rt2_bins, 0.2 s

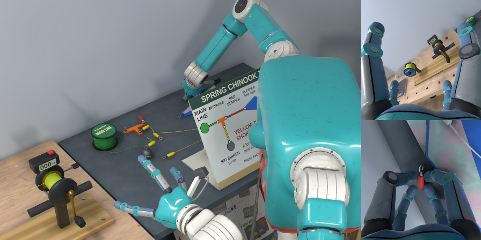R 322 -700 18, 11 -62 -77, 60 66 -45, 20, tips 0 -18 123, 16 0 123, 0 16 122, -18 0 123. L 393 322 431, 66 -75 -7, -74 -67 5, 126, tips 0 73 123, 73 0 123, 0 -73 123, -73 0 123. Base. Camera 278 1261 1258, 4 -82 -57, -100 -3 -3

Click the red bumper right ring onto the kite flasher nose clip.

0 128 129 131 137 130 128 197 128 126 128 131 128 128 128 131 128 127 128 128 128 128 128 128 128 128 0 128 128 128 128 128 128 128 128 128 128 128 128 128 128 128
